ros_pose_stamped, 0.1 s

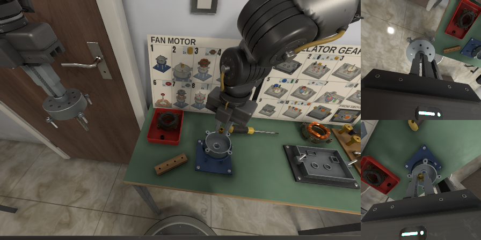R 398 -124 145, 1 0 -100, -61 -80 0, 15. L 387 270 302, 0 0 -100, -2 -100 0, 7. Base. Head 0 50. Camera 127 0 509, 64 0 -77, 0 -100 0
right_pose: {position: {x: 0.3981, y: -0.1241, z: 0.1453}, orientation: {x: -0.948, y: 0.320, z: -0.003, w: 0.000}}
right_gripper: {position: 0.0149}
left_pose: {position: {x: 0.3867, y: 0.2695, z: 0.3021}, orientation: {x: 1.000, y: -0.011, z: 0.002, w: 0.002}}
left_gripper: {position: 0.0074}
base: {forward: 0.0000, left: 0.0000, turn_left: 0.000}
head: {pan: -0.001, tilt: 0.873}

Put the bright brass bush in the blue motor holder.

right_pose: {position: {x: 0.3803, y: -0.1201, z: 0.1302}, orientation: {x: -0.948, y: 0.319, z: 0.002, w: 0.000}}
right_gripper: {position: 0.0000}
left_pose: {position: {x: 0.3871, y: 0.2693, z: 0.3032}, orientation: {x: 1.000, y: -0.011, z: 0.002, w: 0.002}}
left_gripper: {position: 0.0000}
base: {forward: -0.0001, left: 0.0000, turn_left: 0.000}
